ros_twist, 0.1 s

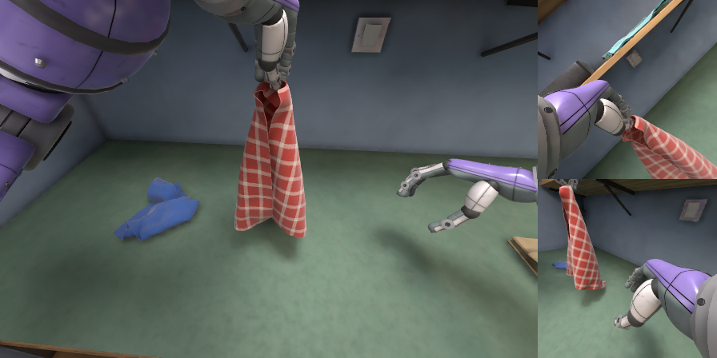R 463 -222 202, -10 52 -85, 87 46 18, 59, tips 15 10 125, 22 84 125, 4 84 125, -13 84 122. L 488 46 397, 32 -1 -95, -92 22 -31, 0, tips 16 -45 122, 20 -59 125, 4 -59 125, -13 -54 121. Base. Head 8 42. Camera 177 12 495, 74 10 -67, 14 -99 0

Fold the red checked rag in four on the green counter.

right_twist: {linear: {x: 0.000, y: 0.000, z: 0.000}, angular: {x: 0.00, y: 0.00, z: 0.00}}
right_gripper: {position: 0.060}
right_thumb: {thumb_x: 0.000, thumb_y: 0.000, thumb_z: 0.000}
right_index: {index_x: 0.000, index_y: 0.000, index_z: 0.000}
right_middle: {middle_x: 0.000, middle_y: 0.000, middle_z: 0.000}
right_ring: {ring_x: 0.000, ring_y: 0.000, ring_z: 0.000}
left_twist: {linear: {x: -0.030, y: -0.037, z: 0.005}, angular: {x: -0.04, y: 0.07, z: 0.49}}
left_gripper: {position: 0.000}
left_thumb: {thumb_x: 0.000, thumb_y: 0.000, thumb_z: 0.000}
left_index: {index_x: 0.000, index_y: 0.000, index_z: 0.000}
left_middle: {middle_x: 0.000, middle_y: 0.000, middle_z: 0.000}
left_ring: {ring_x: 0.000, ring_y: 0.000, ring_z: 0.000}
cmd_vel: {linear: {x: 0.000, y: 0.000}, angular: {z: 0.00}}
head: {pan: 0.00, tilt: 0.00}
